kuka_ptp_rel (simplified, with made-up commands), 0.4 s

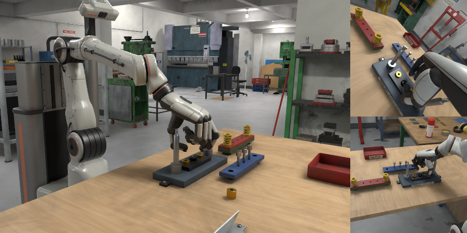R joints 11 -21 124 15 52 -60, 505 8 920, 6 2 -100, 94 34 6, 18, tips 24 39 155, 24 95 156, 9 62 106, -14 57 94, -30 56 85. Torso joints 296. Base. Camera 905 -801 1202, -49 85 -19, 86 50 1

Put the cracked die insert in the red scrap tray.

PTP_REL {A1 0.11, A2 0.74, A3 3.03, A4 3.25, A5 -3.79, A6 -1.87}
